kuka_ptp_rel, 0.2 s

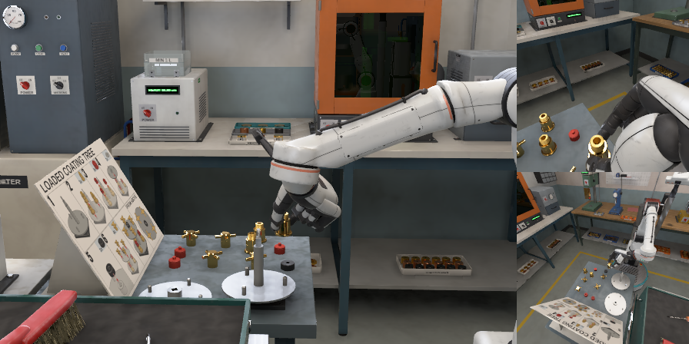R joints -6 12 99 -83 106 133, 590 -164 129, 42 -46 -79, -73 -68 1, 12, tips 21 43 176, 22 87 178, 10 64 89, -15 60 80, -31 59 72. Torso joints 383. Base. Camera 567 1136 588, 6 -96 -26, -100 -6 0

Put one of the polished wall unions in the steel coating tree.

PTP_REL {A1 -4.96, A2 1.12, A3 -2.87, A4 -1.58, A5 6.80, A6 -1.38}
GRIP(0.0)
